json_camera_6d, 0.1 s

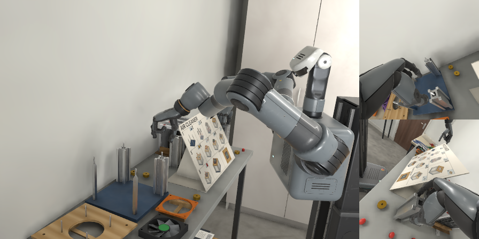R 244 41 1839, -6 95 29, -55 21 -81, 32, tips 16 13 124, 27 80 125, 6 44 75, -13 40 66. L -65 67 1287, -13 93 34, 97 19 -14, 31, tips 17 -13 124, 26 -79 125, 6 -43 74, -13 -40 67. Base. Camera 697, 6 -95 -29
{"right": {"position": [0.244, 0.041, 1.839], "rotation": [0.833, 0.209, -0.513, -0.550, 0.213, -0.807], "gripper": 0.032, "thumb": [0.016, 0.013, 0.124], "index": [0.027, 0.080, 0.125], "middle": [0.006, 0.044, 0.075], "ring": [-0.013, 0.040, 0.066]}, "left": {"position": [-0.065, 0.067, 1.287], "rotation": [0.190, -0.312, 0.931, 0.973, 0.187, -0.135], "gripper": 0.031, "thumb": [0.017, -0.013, 0.124], "index": [0.026, -0.079, 0.125], "middle": [0.006, -0.043, 0.074], "ring": [-0.013, -0.040, 0.067]}, "base": [0.000, 0.000, 0.000]}

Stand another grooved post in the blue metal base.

{"right": {"position": [0.243, 0.043, 1.840], "rotation": [0.832, 0.211, -0.513, -0.551, 0.214, -0.807], "gripper": 0.033, "thumb": [0.016, 0.013, 0.124], "index": [0.026, 0.080, 0.125], "middle": [0.006, 0.044, 0.075], "ring": [-0.013, 0.040, 0.066]}, "left": {"position": [-0.065, 0.067, 1.288], "rotation": [0.189, -0.312, 0.931, 0.973, 0.187, -0.135], "gripper": 0.031, "thumb": [0.016, -0.013, 0.124], "index": [0.026, -0.079, 0.125], "middle": [0.006, -0.044, 0.074], "ring": [-0.013, -0.040, 0.067]}, "base": [0.000, 0.000, 0.000]}
